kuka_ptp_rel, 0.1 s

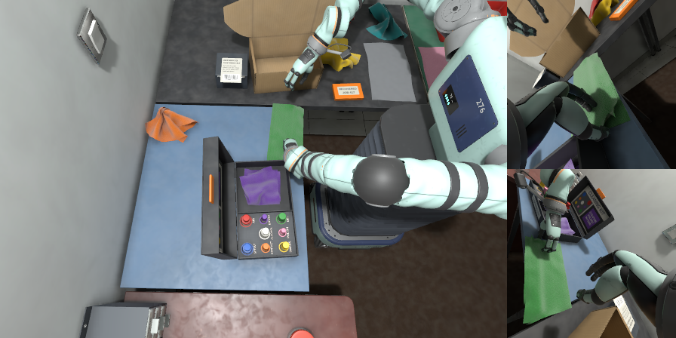R joints 44 79 -45 128 74 -56 46, 442 -214 162, 7 5 -100, 82 57 9, 28, tips 13 19 105, 18 60 105, 3 59 105. L joints 103 20 -134 84 52 13 44, 457 -31 13, 1 -3 -100, -14 99 -3, 39, tips 13 -8 105, 17 -60 105, 3 -60 105. Torso joints 265. Base. Camera 600 379 870, -2 -39 -92, -100 1 2

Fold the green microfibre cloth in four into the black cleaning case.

R: GRIP(27.9)
L: PTP_REL {A1 -0.01, A2 -0.13, A3 0.17, A4 0.02, A5 0.12, A6 -0.26, A7 0.07}
L: GRIP(21.5)
L: SET_thumb({thumb_x -0.2, thumb_y 4.2, thumb_z 0.0})
L: SET_index({index_x 0.0, index_y 1.3, index_z 0.0})
L: SET_middle({middle_x 0.0, middle_y 1.4, middle_z 0.0})
